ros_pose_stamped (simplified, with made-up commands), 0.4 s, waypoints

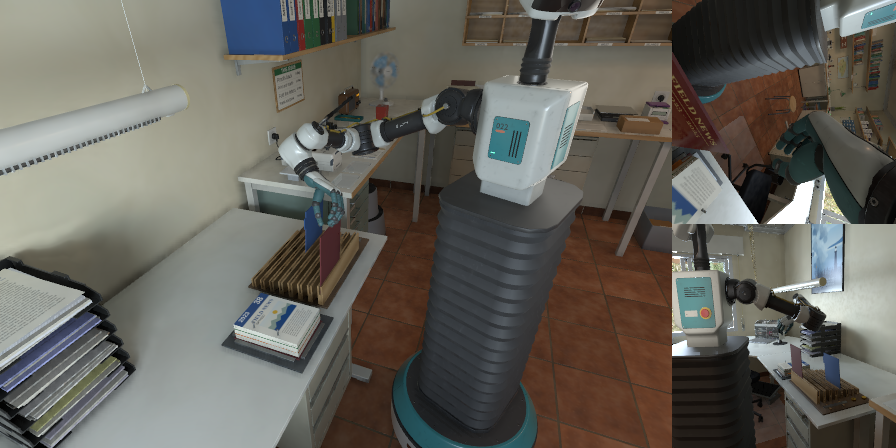R 400 -322 344, 48 32 -82, -60 80 -3, 14, tips 15 32 124, 21 61 125, 4 62 125, -12 62 122, -27 63 109. Base. Camera 993 341 864, -59 -62 -51, -71 70 -4
pose: {position: {x: 0.3998, y: -0.3222, z: 0.3442}, orientation: {x: -0.304, y: 0.904, z: 0.082, w: 0.290}}
gripper: {position: 0.0139}
thumb: {thumb_x: 0.0152, thumb_y: 0.0324, thumb_z: 0.1240}
index: {index_x: 0.0211, index_y: 0.0610, index_z: 0.1253}
middle: {middle_x: 0.0039, middle_y: 0.0616, middle_z: 0.1251}
ring: {ring_x: -0.0123, ring_y: 0.0618, ring_z: 0.1219}
little: {little_x: -0.0274, little_y: 0.0635, little_z: 0.1089}
base: {forward: 0.0000, left: 0.0000, turn_left: 0.000}

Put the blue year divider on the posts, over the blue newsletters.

pose: {position: {x: 0.4050, y: -0.3220, z: 0.3421}, orientation: {x: -0.303, y: 0.905, z: 0.082, w: 0.287}}
gripper: {position: 0.0138}
thumb: {thumb_x: 0.0151, thumb_y: 0.0325, thumb_z: 0.1240}
index: {index_x: 0.0211, index_y: 0.0617, index_z: 0.1251}
middle: {middle_x: 0.0039, middle_y: 0.0615, middle_z: 0.1250}
ring: {ring_x: -0.0124, ring_y: 0.0612, ring_z: 0.1214}
little: {little_x: -0.0277, little_y: 0.0633, little_z: 0.1089}
base: {forward: -0.0066, left: -0.0109, turn_left: -0.012}
